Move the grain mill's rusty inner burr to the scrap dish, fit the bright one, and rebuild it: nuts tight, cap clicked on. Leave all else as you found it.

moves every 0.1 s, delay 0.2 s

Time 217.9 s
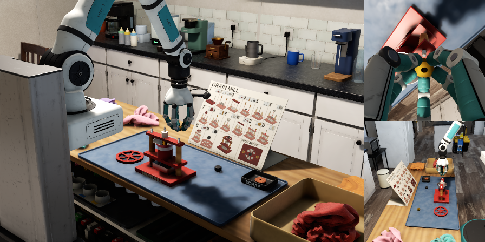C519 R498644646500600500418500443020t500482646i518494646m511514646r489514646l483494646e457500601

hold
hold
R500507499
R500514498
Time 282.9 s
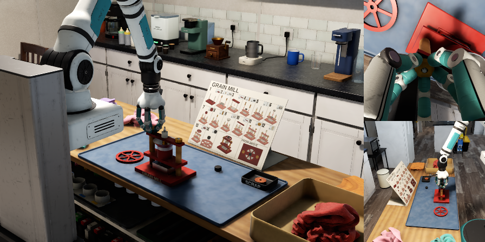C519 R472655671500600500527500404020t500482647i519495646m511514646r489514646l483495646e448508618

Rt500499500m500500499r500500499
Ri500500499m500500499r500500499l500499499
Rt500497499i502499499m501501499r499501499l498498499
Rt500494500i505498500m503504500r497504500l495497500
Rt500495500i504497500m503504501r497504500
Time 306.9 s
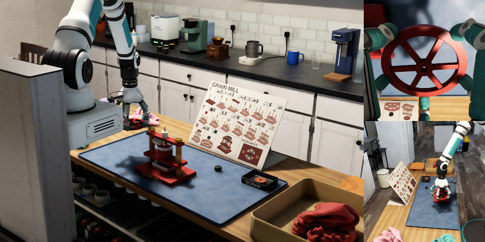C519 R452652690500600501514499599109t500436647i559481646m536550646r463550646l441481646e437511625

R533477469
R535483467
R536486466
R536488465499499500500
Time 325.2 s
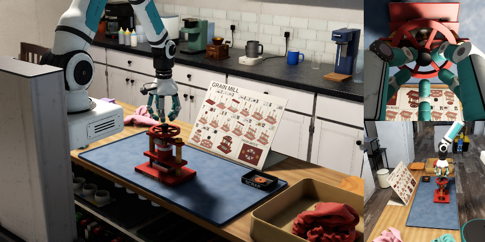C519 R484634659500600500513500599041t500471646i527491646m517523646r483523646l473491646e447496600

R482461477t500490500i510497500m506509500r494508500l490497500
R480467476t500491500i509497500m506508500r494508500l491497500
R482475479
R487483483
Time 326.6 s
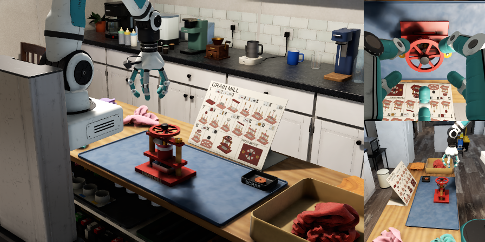C519 R473613646500600500513500599070t500457646i541487646m525535646r475535646l459487646e432486578

hold
hold
hold
hold
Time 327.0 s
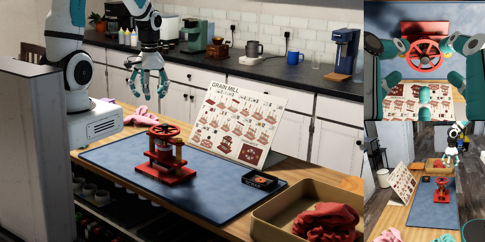C519 R473613646500600500513500599070t500457646i541487646m525535646r475535646l459487646e432486578

hold
hold
hold
hold
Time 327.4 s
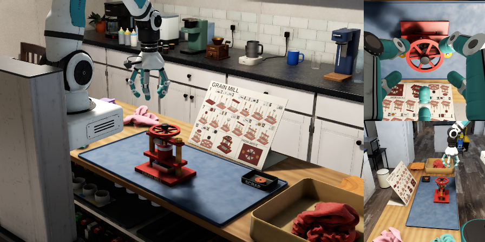C519 R473613646500600500513500599070t500457646i541487646m525535646r475535646l459487646e432486578

done
